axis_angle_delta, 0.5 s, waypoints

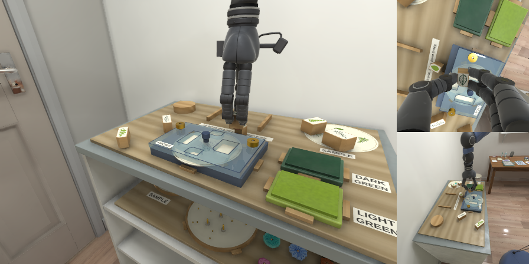R 713 -389 115, -4 0 -100, -95 -32 4, 17, tips 0 -20 175, 15 20 177, -15 19 178. Camera 321 -587 276, 70 57 -43, 61 -79 -5

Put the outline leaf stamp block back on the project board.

position: 10.7 -5.4 -1.6; rotation: -0.01 -0.03 1.00 15.5; gripper: 0.3; thumb: 0.0 2.8 -1.3; index: 0.0 -2.4 -1.0; middle: 0.0 -2.5 -1.1
